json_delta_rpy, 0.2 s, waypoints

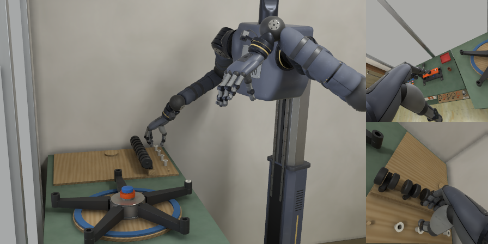R 269 -477 117, -10 -7 -99, 83 -55 -5, 34, tips 15 23 124, 21 71 126, 4 72 125, -13 72 122, -28 74 109. L 440 329 509, 0 0 -100, -100 0 0, 96, tips 15 12 123, 21 -106 124, 4 -106 125, -13 -107 122, -28 -104 102. Base. Camera 1241 1353 796, -50 -82 -27, -86 52 2

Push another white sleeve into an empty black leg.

{"right": {"position": {"x": -47.1, "y": -32.6, "z": -39.8}, "rotation": {"roll": -5.1, "pitch": -5.3, "yaw": -3.5}, "thumb": {"thumb_x": -0.1, "thumb_y": 0.5, "thumb_z": 0.0}, "index": {"index_x": 0.0, "index_y": -0.7, "index_z": 0.0}, "middle": {"middle_x": 0.0, "middle_y": 0.3, "middle_z": 0.0}, "ring": {"ring_x": 0.0, "ring_y": -0.1, "ring_z": 0.0}, "little": {"little_x": 0.1, "little_y": -0.1, "little_z": 0.0}}, "left": {"position": {"x": 0.1, "y": 0.2, "z": 0.1}, "thumb": {"thumb_x": 0.0, "thumb_y": -0.1, "thumb_z": 0.0}}}
